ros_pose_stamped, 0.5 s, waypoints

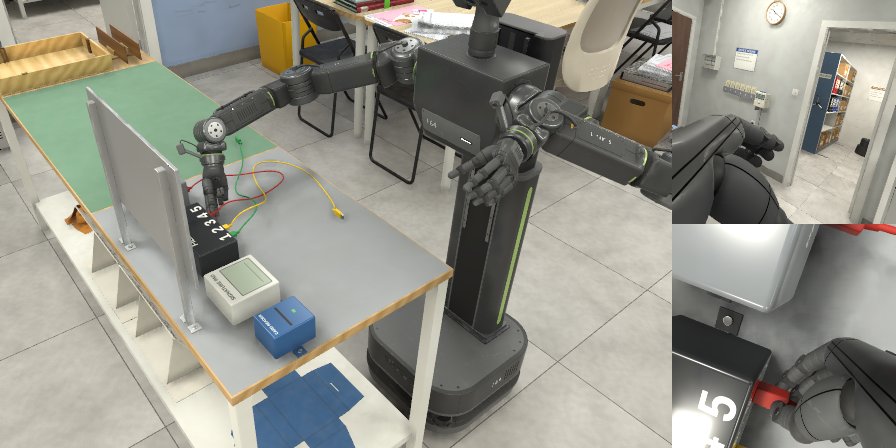R 641 -304 47, 39 84 -37, -9 -36 -93, 3, tips 14 44 101, 18 63 106, 3 56 107, -8 32 50, -18 32 45. L 488 339 397, 81 -35 -46, -52 -79 -32, 81, tips 13 10 103, 18 -89 104, 3 -89 105, -11 -90 102, -24 -88 86. Base. Camera 1151 850 912, -50 -63 -60, -79 62 1
right_pose: {position: {x: 0.6413, y: -0.3041, z: 0.0474}, orientation: {x: -0.814, y: 0.149, z: -0.140, w: 0.544}}
right_gripper: {position: 0.0031}
right_thumb: {thumb_x: 0.0143, thumb_y: 0.0436, thumb_z: 0.1008}
right_index: {index_x: 0.0179, index_y: 0.0630, index_z: 0.1061}
right_middle: {middle_x: 0.0028, middle_y: 0.0556, middle_z: 0.1067}
right_ring: {ring_x: -0.0079, ring_y: 0.0316, ring_z: 0.0497}
right_little: {little_x: -0.0175, little_y: 0.0320, little_z: 0.0454}
left_pose: {position: {x: 0.4883, y: 0.3386, z: 0.3972}, orientation: {x: 0.792, y: -0.322, z: 0.519, w: 0.012}}
left_gripper: {position: 0.0806}
left_thumb: {thumb_x: 0.0126, thumb_y: 0.0103, thumb_z: 0.1033}
left_index: {index_x: 0.0178, index_y: -0.0890, index_z: 0.1043}
left_middle: {middle_x: 0.0033, middle_y: -0.0895, middle_z: 0.1053}
left_ring: {ring_x: -0.0106, ring_y: -0.0901, ring_z: 0.1021}
left_little: {little_x: -0.0236, little_y: -0.0879, little_z: 0.0857}
base: {forward: 0.0000, left: 0.0000, turn_left: 0.000}

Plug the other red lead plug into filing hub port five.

right_pose: {position: {x: 0.6395, y: -0.3036, z: 0.0474}, orientation: {x: -0.814, y: 0.147, z: -0.142, w: 0.544}}
right_gripper: {position: 0.0000}
right_thumb: {thumb_x: 0.0158, thumb_y: 0.0500, thumb_z: 0.0950}
right_index: {index_x: 0.0177, index_y: 0.0513, index_z: 0.1039}
right_middle: {middle_x: 0.0043, middle_y: 0.0410, middle_z: 0.1009}
right_ring: {ring_x: -0.0080, ring_y: 0.0317, ring_z: 0.0493}
right_little: {little_x: -0.0171, little_y: 0.0321, little_z: 0.0455}
left_pose: {position: {x: 0.4884, y: 0.3385, z: 0.3972}, orientation: {x: 0.792, y: -0.322, z: 0.519, w: 0.012}}
base: {forward: 0.0001, left: 0.0000, turn_left: 0.000}
